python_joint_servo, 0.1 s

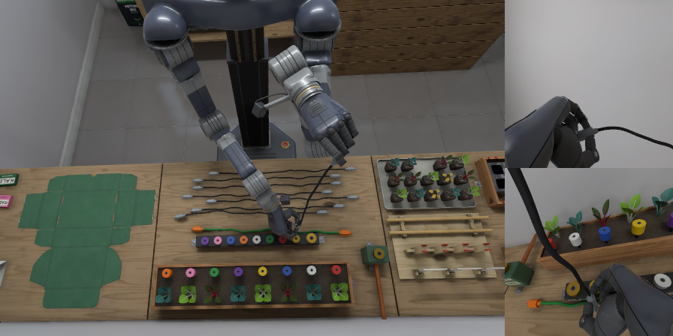R joints -35 33 4 66 7 -56 65, 555 162 75, -5 75 -66, 92 -23 -32, 0, tips 18 36 105, 18 59 107, 6 44 63, -10 41 57, -22 41 51. L joints 0 73 -23 112 -31 -103 -3, 530 206 574, 65 52 -55, -65 1 -76, 2, tips 18 -34 106, 18 -58 108, 6 -45 63, -10 -43 56, -22 -42 51. Torso joints 658. Base. Camera 760 55 1143, -37 -4 -93, 2 100 -5
right.servo_j([-0.608, 0.572, 0.078, 1.150, 0.115, -0.972, 1.137])
right.gripper.move(0.000)
right.move_thumb(0.018, 0.036, 0.105)
right.move_index(0.018, 0.059, 0.107)
right.move_middle(0.006, 0.044, 0.063)
right.move_ring(-0.010, 0.041, 0.057)
right.move_little(-0.022, 0.041, 0.051)
left.servo_j([0.000, 1.268, -0.406, 1.949, -0.536, -1.791, -0.044])
left.gripper.move(0.002)
left.move_thumb(0.018, -0.034, 0.106)
left.move_index(0.018, -0.058, 0.108)
left.move_middle(0.006, -0.045, 0.063)
left.move_ring(-0.010, -0.043, 0.056)
left.move_little(-0.022, -0.042, 0.051)
torso.move(0.658)
base.move(0.000, 0.000, 0.000)

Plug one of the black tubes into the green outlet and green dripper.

right.move_thumb(0.019, 0.046, 0.100)
right.move_index(0.020, 0.047, 0.101)
right.move_ring(-0.010, 0.042, 0.056)
right.move_little(-0.021, 0.041, 0.051)
left.gripper.move(0.000)
left.move_thumb(0.019, -0.040, 0.104)
left.move_index(0.019, -0.052, 0.105)
left.move_little(-0.022, -0.041, 0.051)
